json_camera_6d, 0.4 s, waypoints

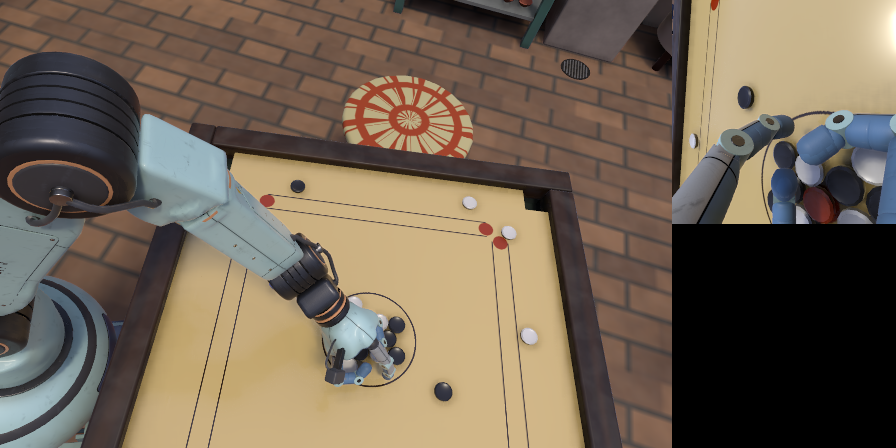R 82 244 746, 56 73 39, -59 2 81, 10, tips 0 1 146, 17 9 109, -16 10 108. Base. Camera 800, 8 -49 -87
{"arm": {"position": [0.082, 0.244, 0.746], "rotation": [-0.583, 0.683, -0.440, -0.587, 0.021, 0.809], "gripper": 0.010, "thumb": [0.000, 0.001, 0.146], "index": [0.017, 0.009, 0.109], "middle": [-0.016, 0.010, 0.108]}, "base": [0.000, 0.000, 0.000]}

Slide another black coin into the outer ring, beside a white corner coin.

{"arm": {"position": [0.171, 0.266, 0.742], "rotation": [-0.581, 0.685, -0.439, -0.586, 0.022, 0.810], "gripper": 0.010, "thumb": [0.000, 0.001, 0.146], "index": [0.017, 0.010, 0.109], "middle": [-0.017, 0.009, 0.109]}, "base": [0.000, 0.000, 0.000]}
